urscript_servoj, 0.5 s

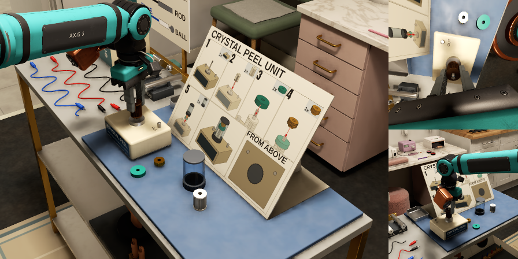R joints -3 -3 107 0 76 -91, 620 25 125, 0 0 -100, -100 -6 0, 29. Camera -167 -750 820, 65 49 -58, 60 -80 0
servoj([-0.0451, -0.0530, 1.8609, -0.0023, 1.3310, -1.5835])
rq_move(189)

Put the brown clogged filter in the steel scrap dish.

servoj([-0.0593, -0.0372, 1.6943, -0.0187, 1.4887, -1.8554])
rq_move(211)
